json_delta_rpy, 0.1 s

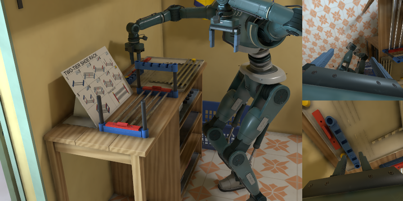R 544 -371 112, -1 0 -100, -63 78 1, 37. L 300 279 352, -1 0 -100, 48 -88 0, 110. Base. Camera 962 1593 784, -22 -88 -42, -96 27 -5

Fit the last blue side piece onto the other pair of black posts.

{"right": {"position": {"x": 1.0, "y": -8.0, "z": -9.8}, "rotation": {"roll": 0.1, "pitch": -0.2, "yaw": 3.7}}}
